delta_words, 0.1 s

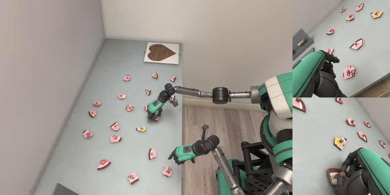R 56 1109 931, 0 100 -1, -89 -1 -45, 1, tips 18 34 105, 19 57 108, 6 44 71, -10 40 63, -21 39 56. L 179 1009 582, 0 100 1, 99 0 -15, 72, tips 15 12 123, 15 -106 124, 6 -44 74, -10 -40 66, -21 -38 60. Base. Camera 1942, 0 70 71, 100 0 0

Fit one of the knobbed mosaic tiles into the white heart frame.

R right 1 up 19 away 1 tipaway 1 cw 2 close 1t500502499i500497499m500500498r500501498l500501498 L right 0 close 1t500500500i500500500m500500500r500500500l500500500
